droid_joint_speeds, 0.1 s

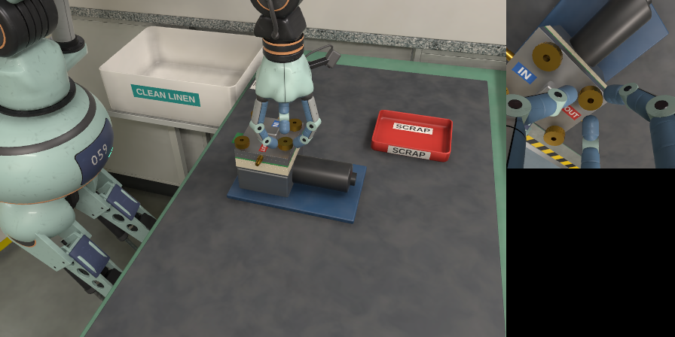R joints 9 24 99 2 48 68, 483 -76 146, 1 0 -100, 21 -98 0, 31, tips 0 -24 146, 20 11 147, -20 11 147. Torso joints 258. Base. Camera 595 -674 603, -21 73 -66, 97 23 -6

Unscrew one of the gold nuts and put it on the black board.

[0.00, 0.00, -0.04, -0.03, 0.06, 2.12, 0.79, 0.000, 0.000, 0.000, 0.000, 0.000, 0.000, 0.000, 0.000, 0.000, 0.000, 0.000, 0.000, 0.00]
